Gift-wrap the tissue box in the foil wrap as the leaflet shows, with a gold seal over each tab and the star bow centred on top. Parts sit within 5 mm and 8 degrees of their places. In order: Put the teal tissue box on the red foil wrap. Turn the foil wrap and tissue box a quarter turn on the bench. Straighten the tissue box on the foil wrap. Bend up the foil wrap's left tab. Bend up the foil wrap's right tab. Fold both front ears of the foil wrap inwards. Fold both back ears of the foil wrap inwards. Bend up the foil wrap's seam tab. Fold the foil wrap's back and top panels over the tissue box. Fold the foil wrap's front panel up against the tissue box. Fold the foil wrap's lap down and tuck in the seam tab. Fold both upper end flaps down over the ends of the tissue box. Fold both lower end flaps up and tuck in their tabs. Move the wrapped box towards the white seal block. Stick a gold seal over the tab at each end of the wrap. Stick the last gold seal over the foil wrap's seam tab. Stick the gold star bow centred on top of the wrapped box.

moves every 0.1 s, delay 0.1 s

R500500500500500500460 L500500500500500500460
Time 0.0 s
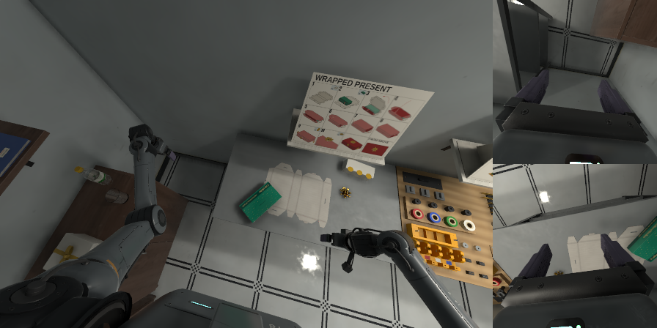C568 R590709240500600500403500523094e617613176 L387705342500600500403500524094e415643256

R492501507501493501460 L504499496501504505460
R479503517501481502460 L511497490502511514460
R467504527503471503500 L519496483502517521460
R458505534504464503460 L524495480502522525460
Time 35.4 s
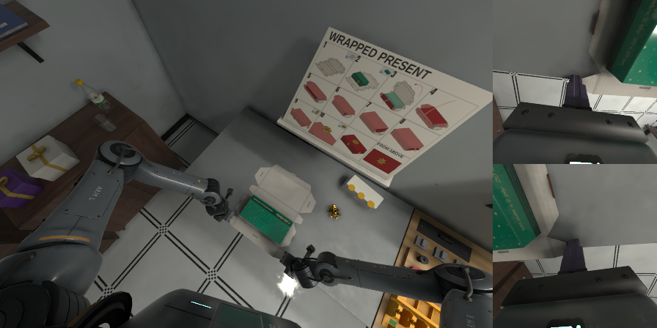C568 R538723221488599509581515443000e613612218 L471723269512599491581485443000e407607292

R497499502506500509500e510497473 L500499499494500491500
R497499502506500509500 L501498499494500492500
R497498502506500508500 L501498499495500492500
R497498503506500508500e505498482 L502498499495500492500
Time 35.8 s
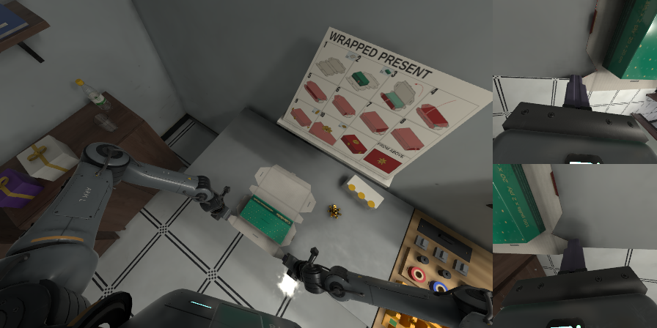C568 R537723222475595517578530446000e618610207 L471723268525595482578469445000e400606290

R497498503506500508500 L502498498494500492500
R498498502506500509500e504498483 L503498497494500492500
R496498503507500512500 L504498496492500489500
R494497503508500512500 L506498495491500488500
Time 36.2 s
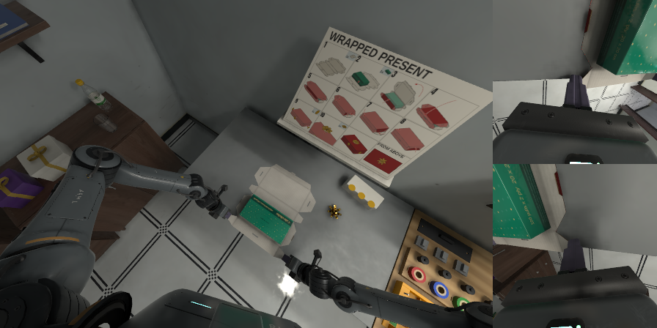C568 R536722223463589526573546449000e620609199 L472722268537589474573455449000e394605288

R490496506 L509496494496500494500
R486496509499500498500 L514495491502500502500
R482496513493501491500 L518496488506500509500
R480498514490500487500 L520498487509500514500
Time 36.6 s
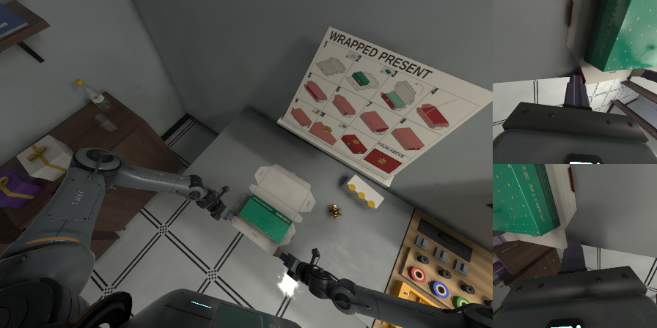C568 R531720226459586529571550451000e619610198 L477720264541586471571450450000e394607287

R479501514489500485500 L521501486511500515500
R481503514490500485500 L519503486510500514500e546508509
R488502510494500490500 L511502491506500509500
L504501498
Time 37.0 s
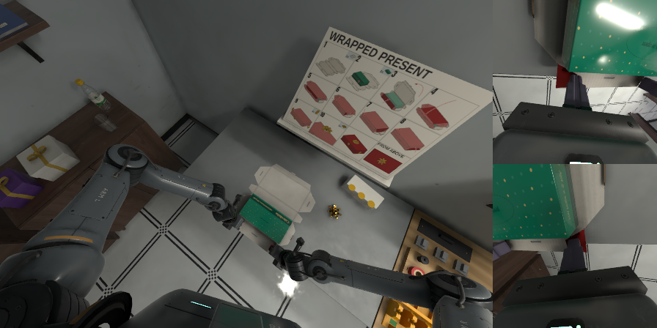C568 R523720232477596516579528445000e611618213 L486720258522596484579472445000e410610291

hold
hold
R500500501
hold
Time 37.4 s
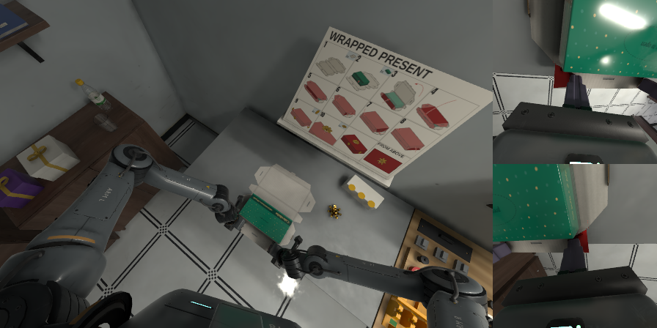C568 R523721232479597515579526445000e609619215 L486721258521597485579474445000e413610291

hold
R507492495498500497500 L491493507502500502500
R517485490495500494500 L481487515504500505500
R530486489494500492500 L473487525506500508500
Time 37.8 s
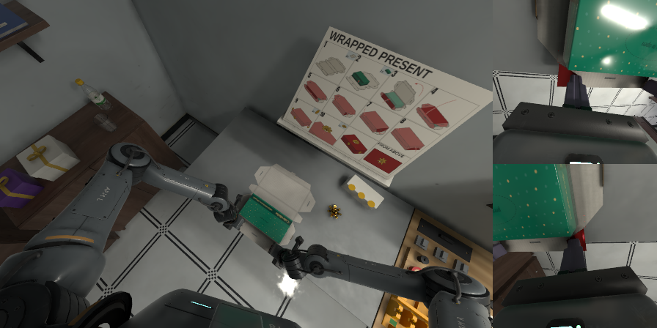C568 R525718231482597513580522444000e610618215 L483718260519597487580477444000e412609292

R539492491494500491500e511485499 L473490534506501509500
R540499507495500492500e508485505 L490496540505501508500
R536503527496500494500e505487511 L509501544504500506500
R536504537497500496500 L522504546503500504500
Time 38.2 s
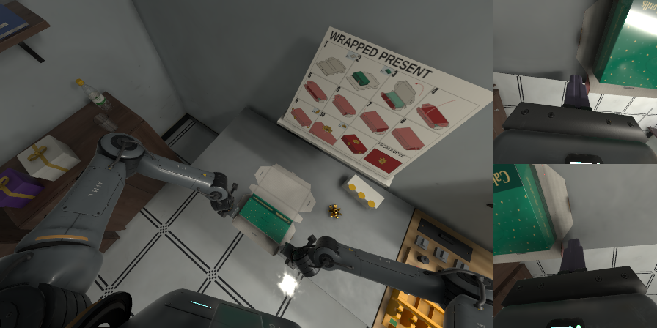C568 R540716231493600505582509443000e614612215 L476716275507600495581491442000e411602295

R534504538497500496500 L525505545503500504500
R533505537497500496500 L526504545503500504500
R532505538497500496500 L526504545503500504500
R532505538498500496500 L526505544503500504500
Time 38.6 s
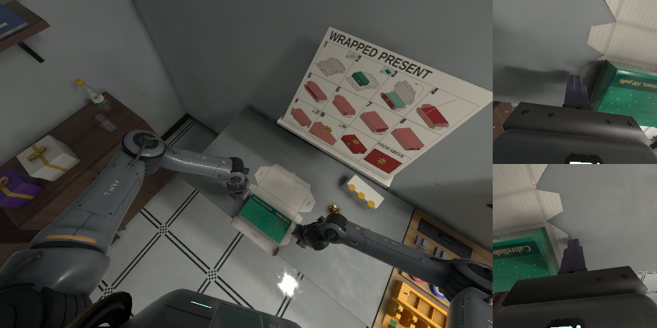C568 R555718248499600501582501443000e615608220 L487717296501600499582498442000e425602297

R528507534498500497500 L524508540502500503500
R517513520 L515513524502500502500
R505517508500500499500 L505517509
R497513501500500499500 L502513499
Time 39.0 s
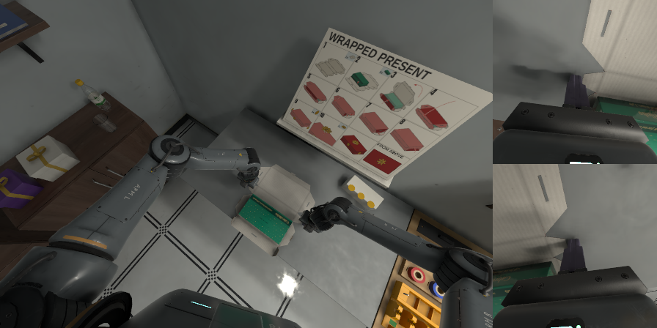C568 R565722260502600498582497442000e612607225 L495722309497600502581503442000e441604294

R495504503 L503504497
R494502505 L506501496
R492501506 L506501495
R491498506 L504498497
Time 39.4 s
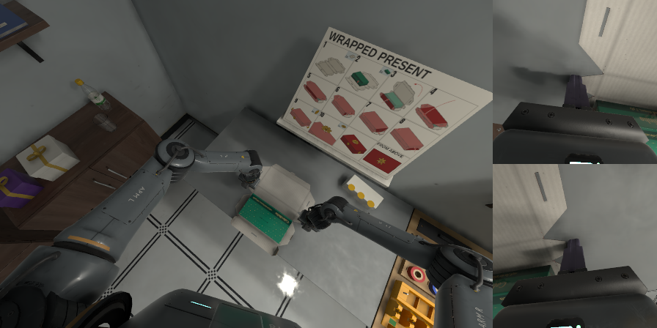C568 R564724261503600498581496442000e610609227 L497724309497600502581504442000e444606293

R495495503 L503495497
R495492503 L504491497
R495490504e502493503 L505490496
R494490504 L505491496
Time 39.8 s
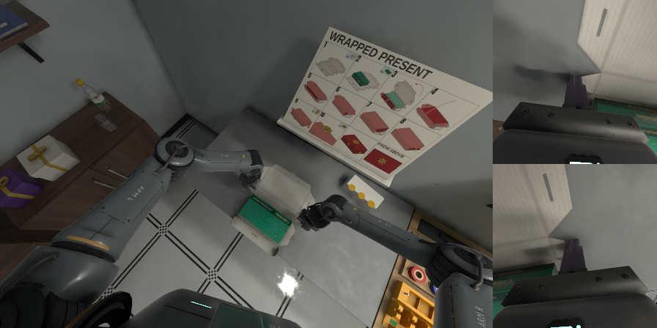C568 R563722261504600497582495442000e610609228 L497721308496600503581505442000e444605293

R495491504 L504492496
R502496499502500503500 L498497501498500497500
R508503494503500504500 L491504506497500496500
R508511494504500505500 L492511505497500495500
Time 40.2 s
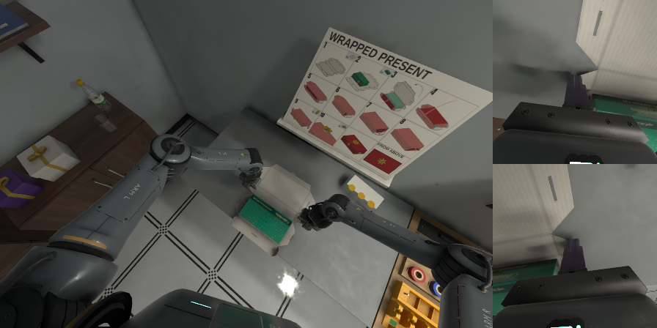C568 R564719261501600499582498442000e612606228 L497719308499600501582502442000e442603294

R502515498504500506500 L498515501496500494500
R497510501505500508500 L503510498494500492500
R494502504507500510500 L505502497493500490500
R494500504508500510500 L504499497493500490500
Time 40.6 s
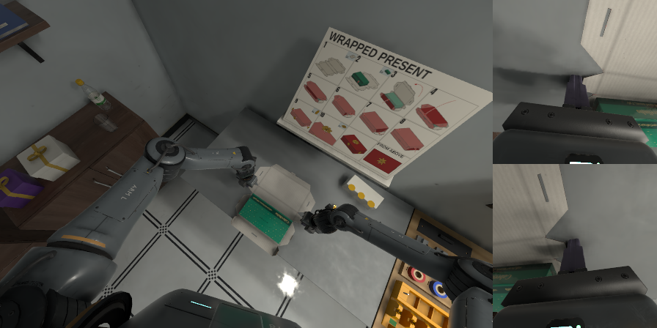C568 R565724260491599506581510443000e615607221 L496724309509599493581489442000e438606294

R494499504507500509500 L500499498494500492500
R495499502506500509500 L500499499495500492500
R496498502506500509500 L501498499495500492500
R496498502506500508500 L502498499494500492500
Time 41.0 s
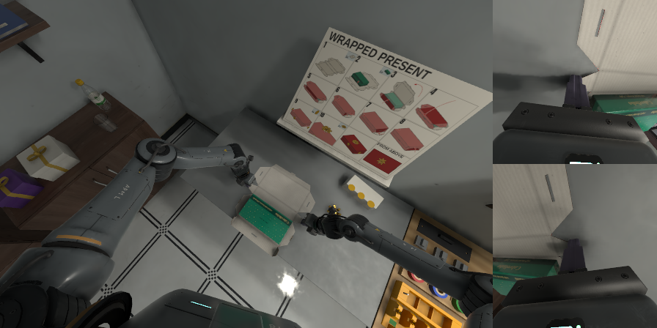C568 R563723261478596515579527445000e619605213 L497723308522596485578473444000e431607294

R497498502506500508500 L502498499494500492500
R497498502506500508500 L502498498494500492500
R497498502506500509500 L503498498494500492500
R495498503507500511500 L504499497492500489500
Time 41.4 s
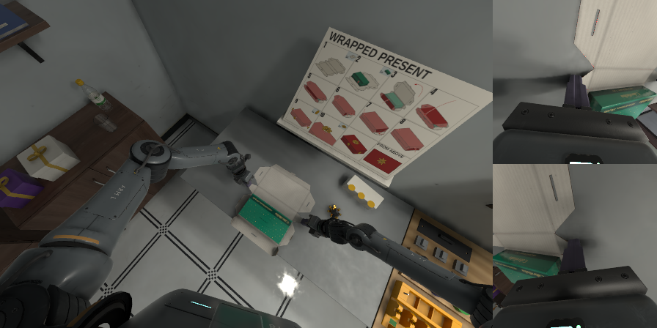C568 R563722262467591524575541448000e621604207 L498722308533591476574459447000e427608293

R493497504508500512500 L506498495492500488500
R490496506 L508496493
R486496509499500498500 L514495491502500502500
R483496514494500491500 L518496489507500509500e512492505
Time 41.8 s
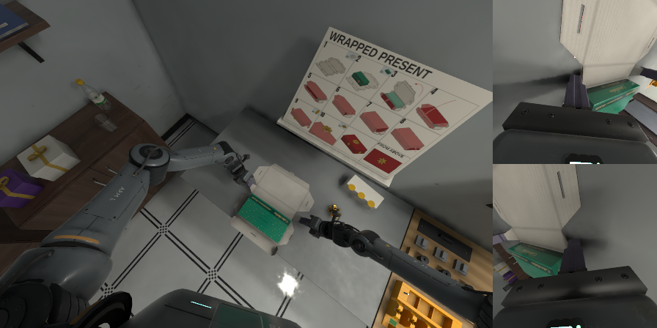C568 R559721264456584531569554451000e622605204 L501721305544585469569447451000e426611292

R481497514490500487500 L519498488509500513500
R480500515489500485500e482508543 L521500486510500515500
R480503514490500485500 L520502486510500514500
R488502509494500490500 L512502491507500509500
